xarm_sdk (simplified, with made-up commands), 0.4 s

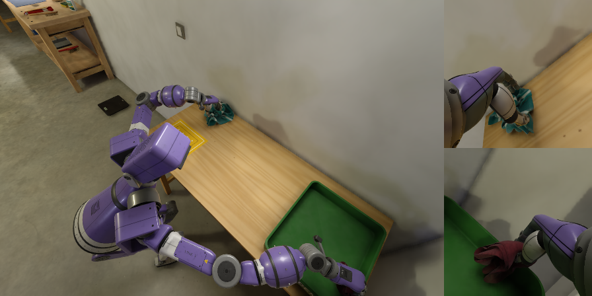R 749 -601 919, 37 -37 -85, 61 -60 52, 9, tips 7 28 125, 22 49 125, 2 53 128, -13 48 122. L 550 378 966, 16 6 -99, -94 -30 -17, 64, tips 15 -7 124, 21 -87 125, 4 -87 125, -12 -87 122. Base. Camera 254 -479 1778, 24 57 -79, 94 -35 3
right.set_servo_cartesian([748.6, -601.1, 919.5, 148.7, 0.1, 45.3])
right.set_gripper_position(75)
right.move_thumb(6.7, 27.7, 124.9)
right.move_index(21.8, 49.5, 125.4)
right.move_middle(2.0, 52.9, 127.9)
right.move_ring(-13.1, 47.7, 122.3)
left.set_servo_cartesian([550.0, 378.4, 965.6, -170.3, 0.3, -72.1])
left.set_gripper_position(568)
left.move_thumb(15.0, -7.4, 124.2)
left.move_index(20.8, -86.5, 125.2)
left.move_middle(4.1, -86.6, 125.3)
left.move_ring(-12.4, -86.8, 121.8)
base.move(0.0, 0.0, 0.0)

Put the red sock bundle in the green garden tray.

right.set_servo_cartesian([719.3, -571.1, 853.1, 156.4, -0.1, 44.9])
right.set_gripper_position(0)
right.move_thumb(17.7, 62.8, 113.0)
right.move_index(19.1, 33.4, 118.0)
right.move_middle(4.8, 39.0, 120.6)
right.move_ring(-12.0, 43.7, 120.4)
left.set_servo_cartesian([549.8, 378.4, 965.6, -170.3, 0.3, -72.1])
left.move_thumb(15.0, -6.7, 124.3)
left.move_ring(-12.8, -86.6, 122.3)
base.move(0.0, -0.1, 0.0)
